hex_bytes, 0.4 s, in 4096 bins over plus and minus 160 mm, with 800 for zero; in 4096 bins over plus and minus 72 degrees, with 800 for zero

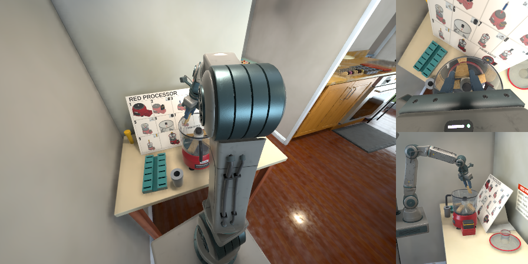R -45 370 556, -30 93 21, 58 0 82, 34. Base. Camera 684, 0 66 75, 100 0 0

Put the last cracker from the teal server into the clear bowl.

6A5837B7483A84D76CB4A800800800
